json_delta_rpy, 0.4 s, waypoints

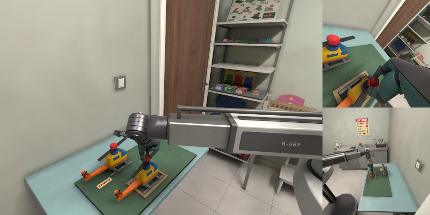R 673 126 155, 1 2 -100, 17 -98 -2, 7, tips 17 28 122, 17 68 123, 7 33 70, -8 29 64, -17 31 56. Base. Camera 351 610 613, 43 -82 -37, -88 -47 2

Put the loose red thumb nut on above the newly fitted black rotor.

{"arm": {"position": {"x": 0.5, "y": 0.1, "z": -1.1}, "rotation": {"roll": -0.8, "pitch": 0.8, "yaw": -30.9}, "grip": 0.00, "thumb": {"thumb_x": 0.8, "thumb_y": 18.3, "thumb_z": -6.7}, "index": {"index_x": 1.6, "index_y": -17.1, "index_z": -4.1}, "middle": {"middle_x": 0.0, "middle_y": 0.2, "middle_z": -0.2}, "ring": {"ring_x": -0.3, "ring_y": 0.3, "ring_z": -1.6}, "little": {"little_x": 0.4, "little_y": 0.0, "little_z": 1.5}}, "base": {"forward": 0.1, "left": 0.0, "turn_left": 0.0}}
